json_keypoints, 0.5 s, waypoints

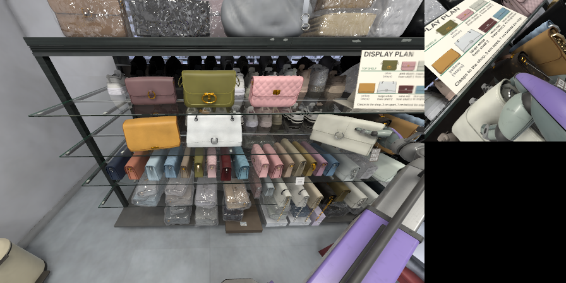R 603 -540 1044, 83 55 -7, 55 -83 -1, 46, tips 14 13 123, 20 78 123, 0 70 124, -13 71 120, -28 96 102. Base. Head -2 33. Camera 45 166 1347, 84 -3 -55, -3 -100 0
{"arm": {"points": [503.1, -606.0, 1052.7, 584.5, -512.3, 1044.8, 621.0, -567.2, 1044.1], "thumb": [13.8, 13.1, 122.7], "index": [20.2, 78.4, 123.5], "middle": [-0.1, 69.7, 124.4], "ring": [-13.0, 71.3, 119.5], "little": [-28.3, 95.7, 101.5]}, "base": [0.0, 0.0, 0.000], "head": [-0.031, 0.580]}

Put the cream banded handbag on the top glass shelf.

{"arm": {"points": [490.0, -599.2, 1076.1, 535.3, -485.8, 1063.7, 577.9, -514.5, 1063.6], "thumb": [14.7, 50.1, 110.7], "index": [20.1, 75.8, 123.5], "middle": [5.0, 43.3, 112.6], "ring": [-12.9, 67.8, 118.6], "little": [-28.3, 92.5, 103.1]}, "head": [-0.032, 0.580]}
